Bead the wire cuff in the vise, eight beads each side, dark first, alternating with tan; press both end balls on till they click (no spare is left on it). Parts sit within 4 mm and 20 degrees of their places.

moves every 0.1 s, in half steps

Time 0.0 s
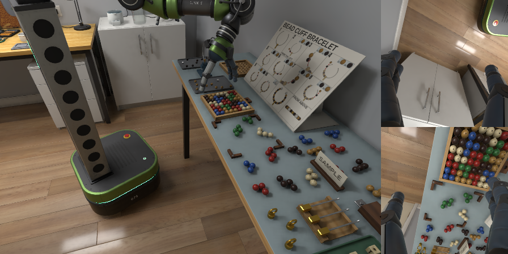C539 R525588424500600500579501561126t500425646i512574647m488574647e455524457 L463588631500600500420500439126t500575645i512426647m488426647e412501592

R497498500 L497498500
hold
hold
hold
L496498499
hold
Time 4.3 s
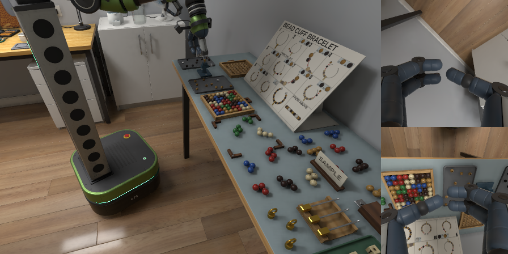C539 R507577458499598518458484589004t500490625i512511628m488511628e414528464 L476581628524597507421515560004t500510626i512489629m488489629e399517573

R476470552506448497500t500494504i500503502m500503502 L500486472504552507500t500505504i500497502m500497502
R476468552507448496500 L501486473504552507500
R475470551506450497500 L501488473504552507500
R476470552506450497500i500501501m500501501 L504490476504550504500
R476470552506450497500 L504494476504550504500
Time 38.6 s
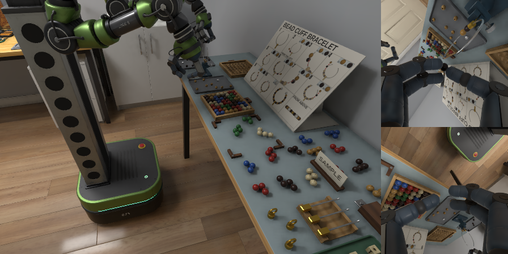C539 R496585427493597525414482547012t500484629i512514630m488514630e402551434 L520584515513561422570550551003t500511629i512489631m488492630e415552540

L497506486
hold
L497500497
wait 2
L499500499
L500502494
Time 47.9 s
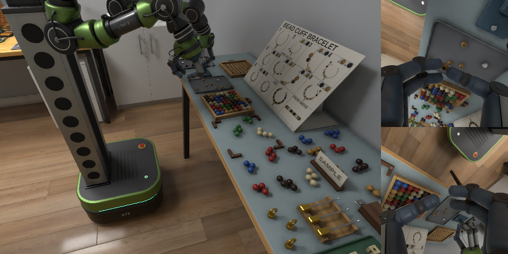C539 R496585427493597525414482547012t500484629i512514630m488514630e402551434 L514601490491595470583524551003t500511629i512489631m488491630e423549527

L517386559452486500500
L511396571452486500500
L510418572452484500500
L508444571452484500500
L506472565453484499500
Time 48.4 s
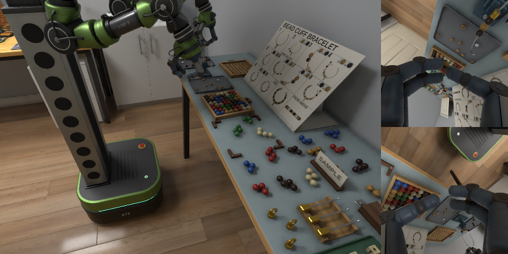C539 R496585427493597525414482547012t500484629i512514630m488514630e402551434 L517582502496580440577541549003t500510629i512489631m488491630e422550535

L504492558456486499500
L504506549462486499500i500501500
L504512541467488499500t500497500i500503500m500503500
L501510527t500496500i500505500m500505500
L500506514489496500500t500496500i500505500m500504500
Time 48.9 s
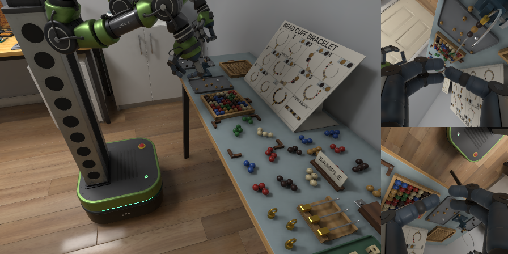C539 R496585428493597525414482547012t500484629i512514630m488514630e402551434 L519582512503561421574552543000t500508629i512492631m488494630e419551539

Lt500499500i500501500m500501500
Li500501500
Lt500499500m500501500
Lt500499500m500501500
hold
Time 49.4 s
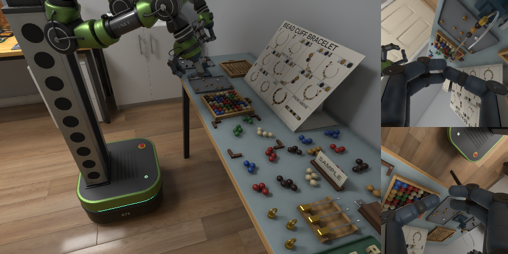C539 R496585427493597525414482547012t500484629i512514630m488514630e402551434 L519582512503560420573553543000t500506629i512494631m488495631e419551540

hold
hold
L494498500500498500500
L490496499503494500500t500503500i500497500m500497500
L483494497506488503500t500507500i500493500m500493500
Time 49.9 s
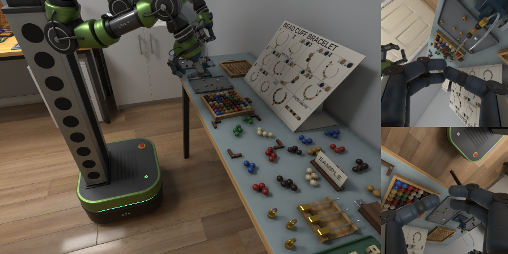C539 R496585428493597525414482547012t500484629i512514630m488514630e402551434 L518582512504560420572553544000t500508629i512493631m488494631e418551540

L477490494508482503500t500509500i500492500m500491500
L467490493511476506500
L459492490514468508500
L456498487516462510500t500501500
L456508487517456508500
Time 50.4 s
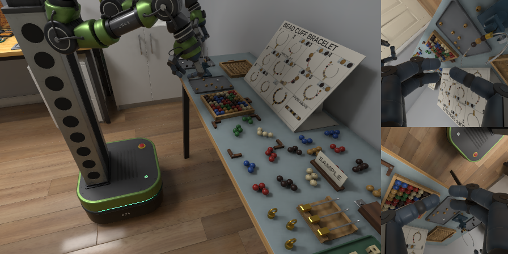C539 R496585427493597525414482547012t500484629i512514630m488514630e402551434 L512581511516568428559552562012t500516629i512486631m488486631e409553538

L458520486518454510500
L460532486518452510500
L465542487518452510500
L469550486518452510500
L477556486518452510500
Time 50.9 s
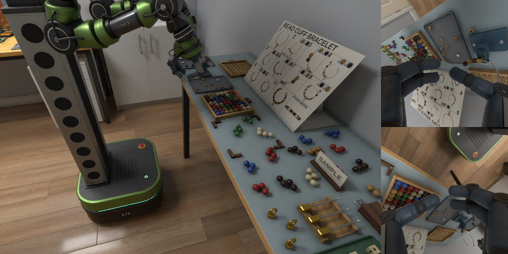C539 R496585427493597525414482547012t500484629i512514630m488514630e402551434 L505588508533578446531545584012t500516629i512486631m488486631e398554536

L482560484518452510500
L489562486518452510500
L494564489518452510500
L506566492517452511500
L513568496516454510500
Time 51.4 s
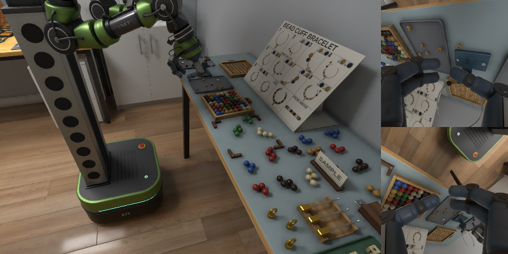C539 R496585427493597525414482547012t500484629i512514630m488514630e402551434 L504602506541586469497535594012t500516629i512486631m488486631e400554535

L520566497516456510500
L523562500514460508500
L524554501513464507500
L521546504511468506500
L517538503510474504500
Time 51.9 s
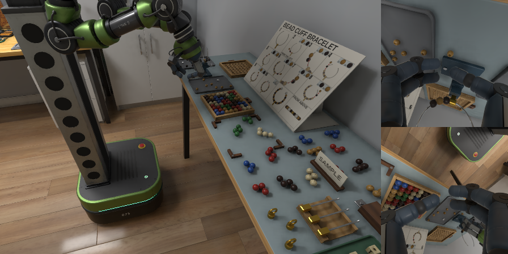C539 R496585427493597525414482547012t500484629i512514630m488514630e402551434 L509614507542590488470526592012t500516629i512486631m488486631e411552531

L513530501508480503500
L510522501506486503500
L507514501504490501500
hold
hold
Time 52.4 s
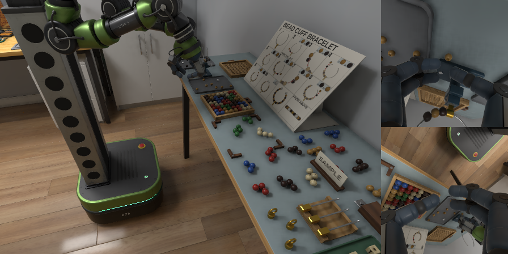C539 R496585427493597525414482547012t500484629i512514630m488514630e402551434 L511618507542591496462522590012t500516629i512486631m488486631e416551528

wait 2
L499504501
L499508501
L499516501
L497520500
L497520500
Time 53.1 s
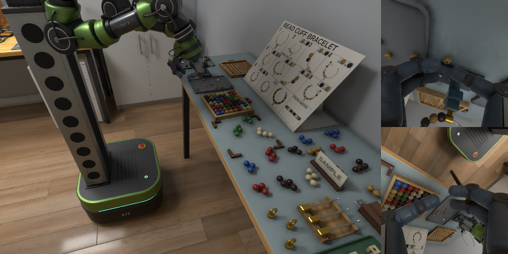C539 R496585427493597525414482547012t500484629i512514630m488514630e402551434 L511620507541591496462522590012t500516629i512486631m488486631e417551528

L497516500
L499512501
L499508501
L499504501
hold
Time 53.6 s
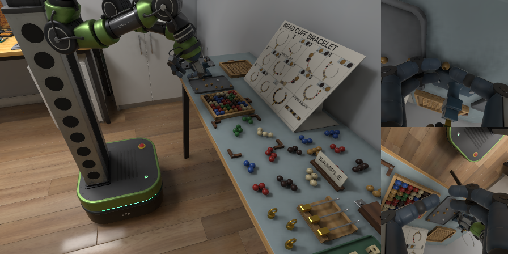C539 R496585427493597525414482547012t500484629i512514630m488514630e402551434 L512623507542591496462522590012t500515629i512486631m488486631e417551527

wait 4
L497502500
hold
Lt500501501
hold
hold
Lt500496501i500505500m500505500
hold
Lt500496501i500505500m500505500
Lt500495500i500506500m500505500
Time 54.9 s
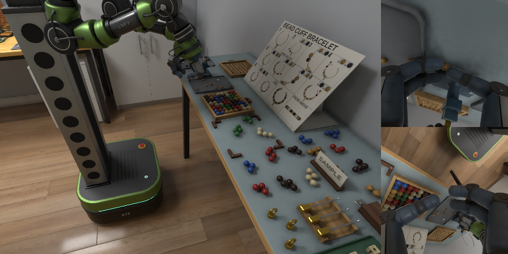C539 R496585427493597525414482547012t500484629i512514630m488514630e402551434 L511623507542591496462522590004t500511630i512490631m488491631e417551527

Lt500501500i500500499m500505500
Lt500499500i500502499m500502500
Lt500499499m500498500
hold
hold
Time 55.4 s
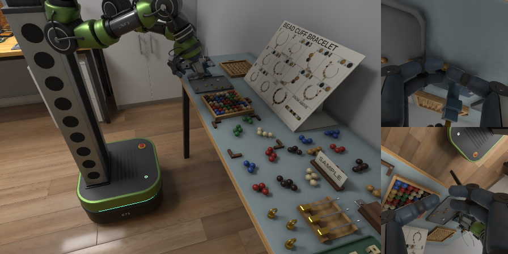C539 R496585427493597525414482547012t500484629i512514630m488514630e402551434 L511623507542591496462522590003t500511630i512490631m488492630e417551527

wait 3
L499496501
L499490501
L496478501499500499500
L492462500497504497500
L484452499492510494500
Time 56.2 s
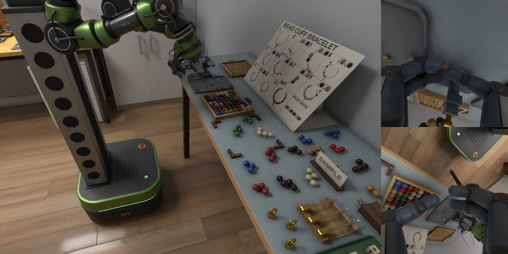C539 R496585427493597525414482547012t500484629i512514630m488514630e402551434 L511620507542591495463522590003t500511629i512490632m488491630e416551528

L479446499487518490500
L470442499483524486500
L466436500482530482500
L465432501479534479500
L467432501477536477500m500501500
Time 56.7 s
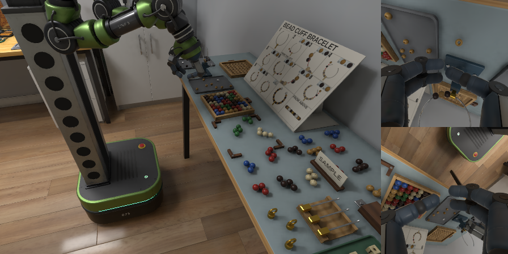C539 R496585427493597525414482547012t500484629i512514630m488514630e402551434 L506609507548585478480535592001t500510629i512491631m488491630e402553534

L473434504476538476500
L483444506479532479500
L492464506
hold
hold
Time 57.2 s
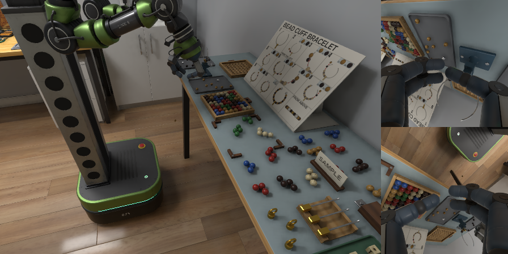C539 R496585428493597525414482547012t500484629i512514630m488514630e402551434 L503599507551575458503547588001t500510629i512492631m488492630e391554538

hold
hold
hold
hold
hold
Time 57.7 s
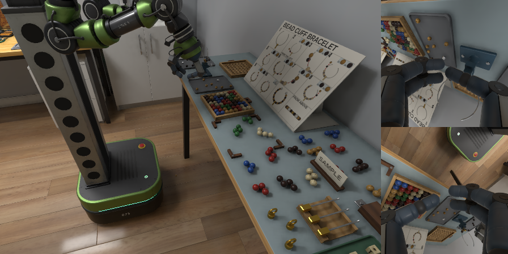C539 R496585427493597525414482547012t500484629i512514630m488514630e402551434 L503599507551575458503547588001t500510629i512492631m488492630e391554538

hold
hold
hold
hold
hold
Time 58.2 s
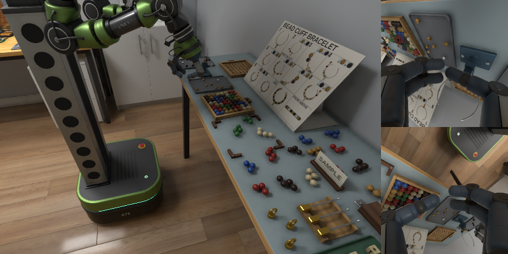C539 R496585427493597525414482547012t500484629i512514630m488514630e402551434 L503599507551575458503547588001t500510629i512492631m488492630e391554538

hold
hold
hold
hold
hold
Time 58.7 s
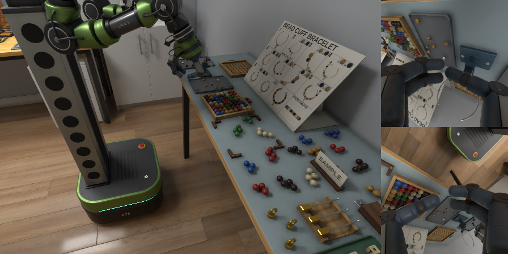C539 R496585427493597525414482547012t500484629i512514630m488514630e402551434 L503599507551575458503547588001t500510629i512492631m488492630e391554538

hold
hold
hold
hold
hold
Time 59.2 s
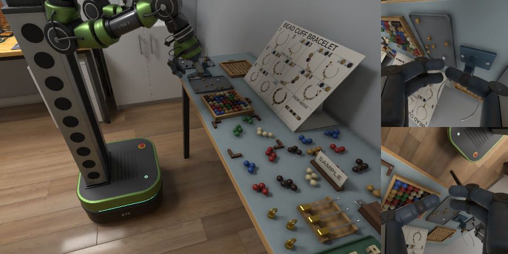C539 R496585427493597525414482547012t500484629i512514630m488514630e402551434 L503599507551575458503547588001t500510629i512492631m488492630e391554538

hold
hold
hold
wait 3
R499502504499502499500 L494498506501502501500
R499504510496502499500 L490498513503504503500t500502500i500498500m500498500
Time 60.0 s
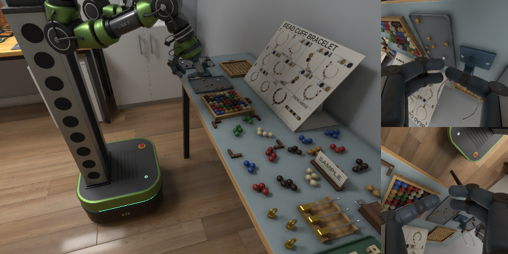C539 R496585428493597525414482548012t500484629i512514630m488514630e402551434 L503599507551575458503547588001t500510629i512492631m488492630e391554538

R499510521490506499500 L479496527508506506500t500504500i500495500m500495500
R500514534486510497500 L470494541513508510500t500505500i500494500m500494500
R501522547480514497500 L458492559518512513500t500504500
R501528555476516496500 L450490575523516517500
R503528557476516496500 L441490591527522521500
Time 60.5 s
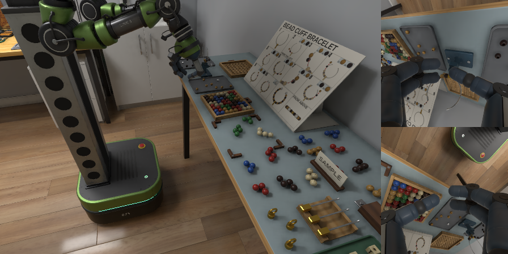C539 R497589435496599513418490556012t500484629i512514630m488514630e401551429 L496597518541583463507538592012t500515629i512486631m488486630e388553538

R503526554477516494500 L432490602530524524500
R503522545482514496500 L428490609531524525500
R503518537484510496500 L425488612534524525500
R500512525489508497500 L425488612534524525500
R500508517493504499500 L425488609534524525500
